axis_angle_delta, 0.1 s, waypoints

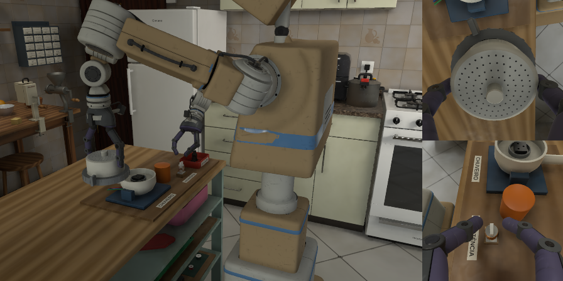R 391 -109 103, 0 74 -67, 100 0 0, 23, tips 0 -20 146, 0 20 147. L 429 264 207, 0 0 -100, -99 10 0, 94, tips 0 58 146, 0 -53 147. Base. Camera -201 970 562, 38 -87 -32, -92 -40 0

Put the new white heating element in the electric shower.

right position: -0.1 0.2 -0.4; rotation: 0.37 -0.31 -0.88 0.2; gripper: 2.1; thumb: 0.0 0.1 0.0; index: 0.0 -0.3 -0.1
left position: 0.0 0.0 0.0; rotation: -0.08 0.04 -1.00 0.7; gripper: 7.9; thumb: 0.0 -1.5 0.0; index: 0.0 2.3 -0.1
base: 0.0 0.0 0.0
